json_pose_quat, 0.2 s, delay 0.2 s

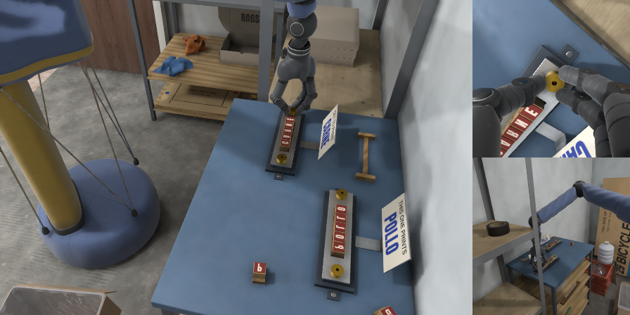R 620 -595 50, -1 0 -100, 99 -15 -1, 13, tips 0 -18 175, 15 18 177, -15 17 176. Base. Camera 34 -1345 761, 33 63 -70, 88 -47 -1
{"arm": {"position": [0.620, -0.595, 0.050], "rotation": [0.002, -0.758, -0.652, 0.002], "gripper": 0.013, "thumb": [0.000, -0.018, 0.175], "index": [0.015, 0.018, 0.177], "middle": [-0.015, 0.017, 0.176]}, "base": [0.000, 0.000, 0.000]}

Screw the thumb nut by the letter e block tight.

{"arm": {"position": [0.621, -0.592, 0.051], "rotation": [0.003, -0.925, -0.379, 0.002], "gripper": 0.016, "thumb": [0.000, -0.020, 0.174], "index": [0.015, 0.021, 0.177], "middle": [-0.015, 0.019, 0.176]}}
